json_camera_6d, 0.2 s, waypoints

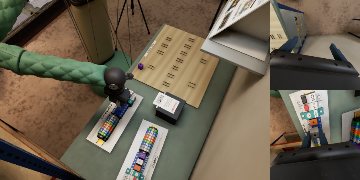R -78 59 944, 0 51 86, 87 42 -25, 26. L 484 -698 1215, -1 50 86, 74 -58 34, 110. Base. Camera 953, 0 -50 -86
{"right": {"position": [-0.078, 0.059, 0.944], "rotation": [0.485, -0.754, 0.444, 0.875, 0.418, -0.245], "gripper": 0.026}, "left": {"position": [0.484, -0.698, 1.215], "rotation": [-0.673, -0.642, 0.368, 0.740, -0.580, 0.341], "gripper": 0.110}, "base": [0.000, 0.000, 0.000]}

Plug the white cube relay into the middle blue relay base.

{"right": {"position": [-0.077, 0.072, 0.965], "rotation": [0.485, -0.754, 0.443, 0.875, 0.418, -0.245], "gripper": 0.018}, "left": {"position": [0.483, -0.698, 1.215], "rotation": [-0.672, -0.642, 0.369, 0.740, -0.580, 0.340], "gripper": 0.110}, "base": [0.000, 0.000, 0.000]}
